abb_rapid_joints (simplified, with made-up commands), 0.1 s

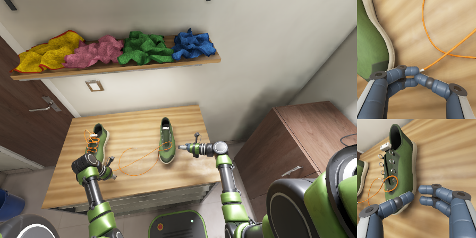R joints 8 -11 100 74 -77 59, 497 -104 975, 54 42 -73, 10 -89 -44, 8, tips 0 -13 130, 12 12 131, -12 12 131. L joints 24 -6 100 17 -107 32, 430 352 912, 31 22 -93, -51 -78 -35, 0, tips 0 5 128, 12 -4 131, -12 -3 130. Torso joints 788. Base. Camera 105 -11 1785, 59 -9 -80, -15 -99 0
T_ROB_R: MoveAbsJ [7.7,-11.1,99.5,73.9,-76.6,59.2], v10, fine, tool0;
T_ROB_R: g_MoveTo 8.3;
T_ROB_R: Set_thumb [0.0,-13.2,129.6];
T_ROB_R: Set_index [11.5,12.3,130.8];
T_ROB_R: Set_middle [-11.5,12.2,130.7];
T_ROB_L: MoveAbsJ [23.7,-5.7,100.5,16.6,-107.1,32.1], v10, fine, tool0;
T_ROB_L: g_MoveTo 0.0;
T_ROB_L: Set_thumb [0.0,4.6,128.3];
T_ROB_L: Set_index [11.5,-3.8,130.9];
T_ROB_L: Set_middle [-11.5,-3.3,130.1];
Set_torso [787.7];
Set_base [0.0,0.0,0.0];

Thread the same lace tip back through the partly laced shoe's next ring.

T_ROB_R: MoveAbsJ [-2.7,-10.5,107.0,57.2,-64.9,89.9], v800, fine, tool0;
T_ROB_R: Set_thumb [0.0,-13.1,129.2];
T_ROB_R: Set_index [11.5,12.3,130.5];
T_ROB_R: Set_middle [-11.5,12.0,130.3];
T_ROB_L: MoveAbsJ [23.6,-5.6,100.4,16.6,-107.1,32.1], v10, fine, tool0;
T_ROB_L: g_MoveTo 0.1;
T_ROB_L: Set_thumb [0.0,3.0,127.5];
T_ROB_L: Set_index [11.5,-0.7,128.7];
T_ROB_L: Set_middle [-11.5,-1.2,128.7];
Set_base [-0.2,0.0,0.0];
